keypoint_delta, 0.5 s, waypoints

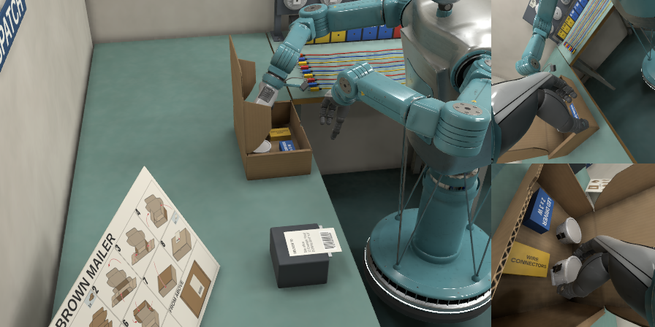R 15 957 1474, -31 94 14, -40 0 -92, 57, tips 15 10 124, 21 79 125, 4 86 126. L 213 850 1315, -17 98 -2, 14 0 -99, 52, tips 15 -13 125, 21 -80 126, 4 -80 126. Base. Camera 1753, -1 59 81, 100 1 0

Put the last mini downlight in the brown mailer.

R501503500494501488505501513t500501500i500500500m500500500 L500500500500500496499500505t500500500i500500500m500500500
